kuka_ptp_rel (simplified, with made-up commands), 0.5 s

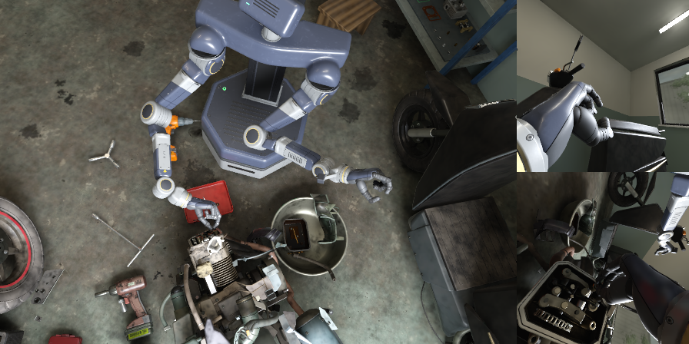R joints 33 56 -71 60 -62 59 24, 614 -35 361, 70 58 -42, -65 76 -5, 0, tips 14 39 124, 24 59 126, 6 49 122, -10 43 56, -22 42 51. L joints -40 52 83 113 -35 15 14, 453 483 677, 66 75 4, 41 -31 -86, 12, tips 18 -28 106, 17 -66 108, 6 -43 74, -10 -40 66, -22 -39 60. Torso joints 23. Base. Camera 881 62 1641, -38 1 -92, -24 97 11

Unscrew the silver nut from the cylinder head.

R: PTP_REL {A1 -3.43, A2 14.84, A3 -13.74, A4 11.25, A5 -26.39, A6 -1.66, A7 -7.82}
L: PTP_REL {A1 0.02, A2 0.03, A3 -0.05, A4 -0.01, A5 -0.03, A6 -0.03, A7 -0.03}
L: GRIP(12.8)
